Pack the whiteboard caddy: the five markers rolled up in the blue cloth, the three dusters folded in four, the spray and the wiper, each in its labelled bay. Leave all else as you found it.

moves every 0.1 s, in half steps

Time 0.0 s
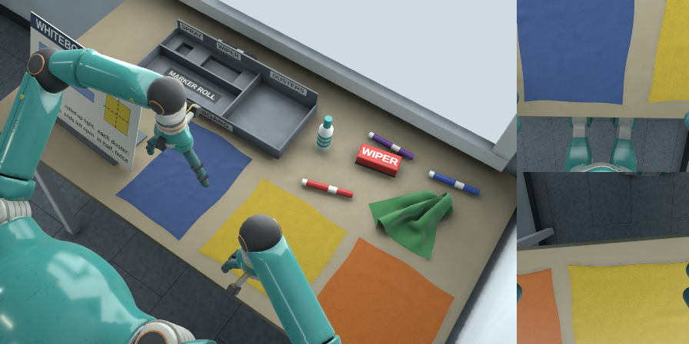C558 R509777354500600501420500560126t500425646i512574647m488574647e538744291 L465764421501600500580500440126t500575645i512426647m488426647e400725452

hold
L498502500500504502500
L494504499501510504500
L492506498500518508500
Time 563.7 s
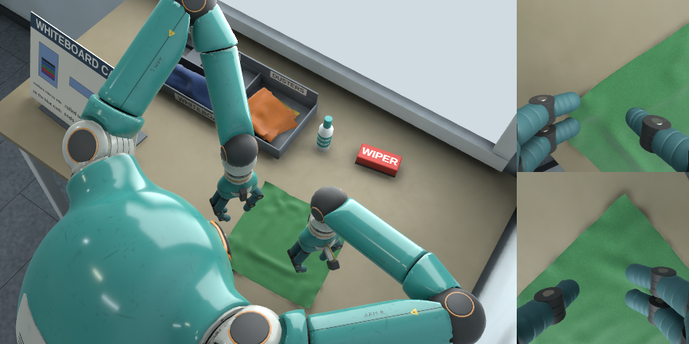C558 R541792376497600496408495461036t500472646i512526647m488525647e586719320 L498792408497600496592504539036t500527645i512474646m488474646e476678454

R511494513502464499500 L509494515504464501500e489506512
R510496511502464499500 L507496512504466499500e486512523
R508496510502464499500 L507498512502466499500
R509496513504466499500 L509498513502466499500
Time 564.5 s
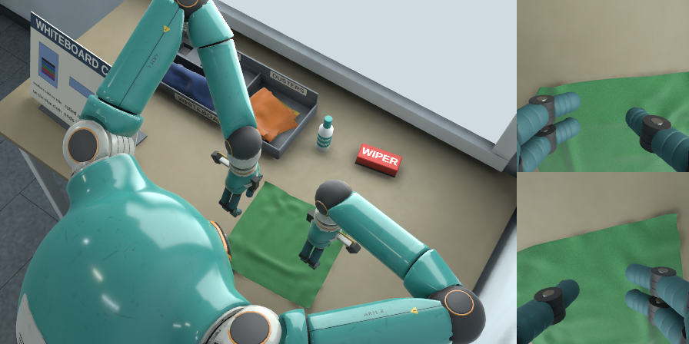C558 R545791381500600500438500421036t500472646i512526647m488525647e586718321 L501790413500600499562500579036t500527645i512474646m488474646e473679457

hold
R502500500500498500500 L500500500500498500500
hold
L500500500500500500500
R500502500500500500500 L500502500
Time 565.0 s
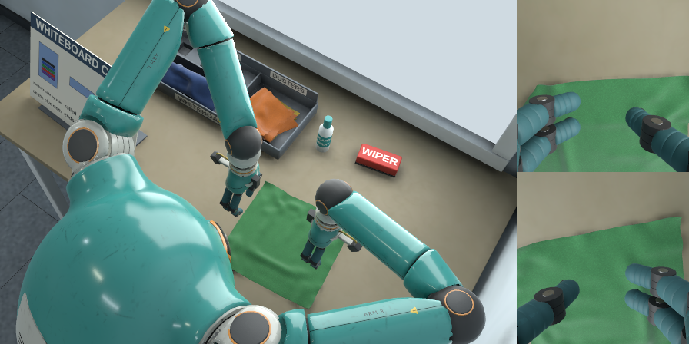C558 R546790381500600500440500420036t500472646i512526647m488525647e586718321 L502790413500600500560500580036t500527645i512474646m488474646e473679457

R507516504500496500500 L503516495500496500500
R515532508500492500500 L505532489500492500500e534516486
R522548512500488500500 L508550485500488500500e547526483
R527556515500486500500 L510558484500484500500
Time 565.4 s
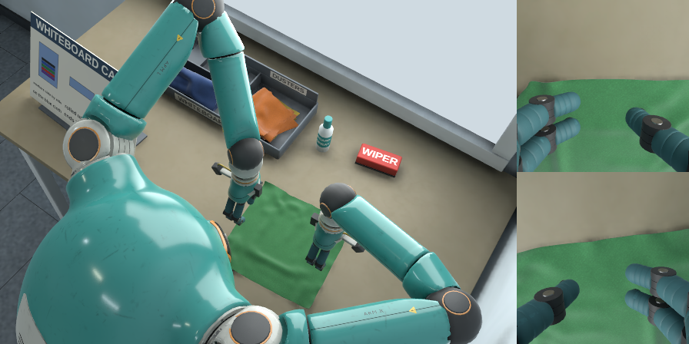C558 R549799383500600500446500416036t500472646i512526647m488525647e586722322 L503799411500600500554500584036t500527645i512474646m488474646e480683455

R520554511500484500500 L507554487500486500500
R513544507500486500500e498520508 L504542491500488500500
R506536501500492500500e499514504 L501534496500492500500
R502530500e500514502 L500530498
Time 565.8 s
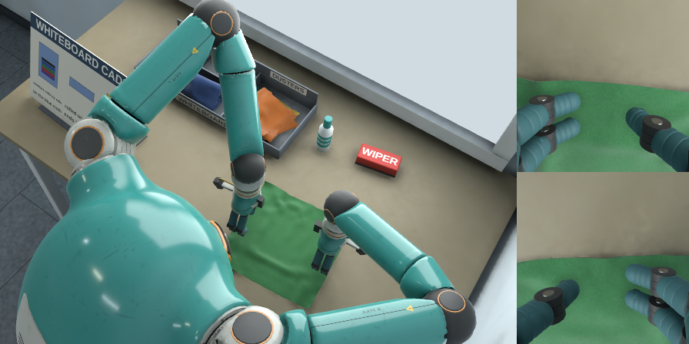C558 R552808384500600500453500412036t500472646i512526647m488525647e586727323 L504808409500600500547500588036t500527645i512474646m488474646e487691453

R498524500 L500524500
R498520500 L500518500e503528513
R500512500 L500512500e496526517
R500508500 Le494518515
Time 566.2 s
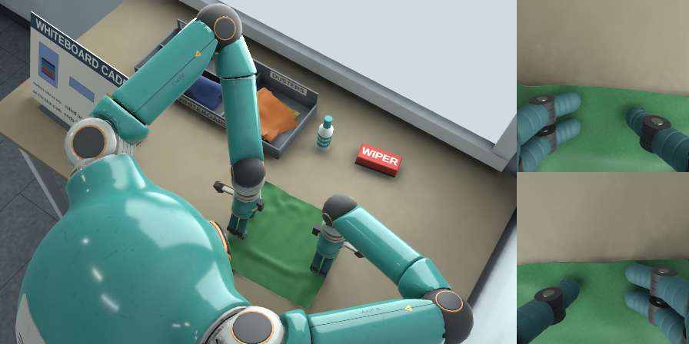C558 R552811384500600500453500412036t500473645i512526647m488526647e586729324 L504811409500600500547500588036t500527645i512474646m488474646e488697455

Rm500501500 L500504502
hold
Li500499501m500499501
hold
Rt500504500i500496500m500496500 Lt500496500i500503501m500503501
Ri500495500 Li500504500m500504500
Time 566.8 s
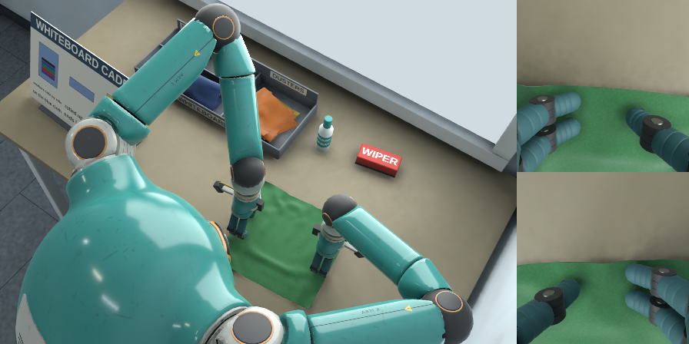C558 R552811384500600500453500412035t500473645i512526646m488525646e586730324 L504811409500600500547500588035t500526645i512475646m488475646e487698457

Rt500505500m500495500 Lt500495500i500505500m500505500
Rt500504500i500495500m500496500 Lt500496500i500505500m500505500
Rt500504500i500496500m500496500 Lt500496500m500504500
Rt500504500i500496500m500496500 Lt500496500i500504500m500504500
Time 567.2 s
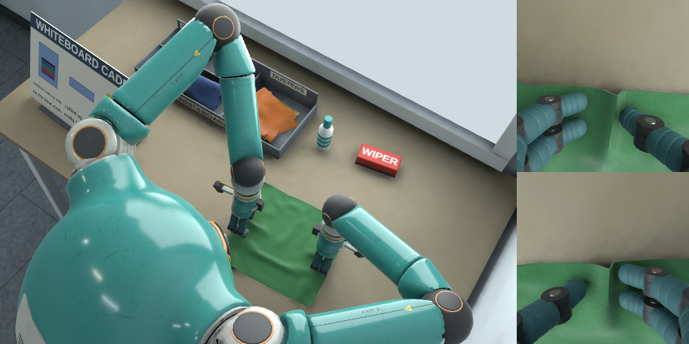C558 R552811384500600500453500412024t500479645i512520646m488520646e586730324 L504811409500600500547500588024t500521645i512480646m488480646e487698457

Rt500504501i500496501m500496501 Lt500496500i500504500m500504500
Rt500504501i500496501m500496501 Lt500496500m500504500
Rt500504500i500496500m500496500 L500504500t500496500i500504500m500504500
Rt500505500i500495500m500495500 Lt500496500m500504500
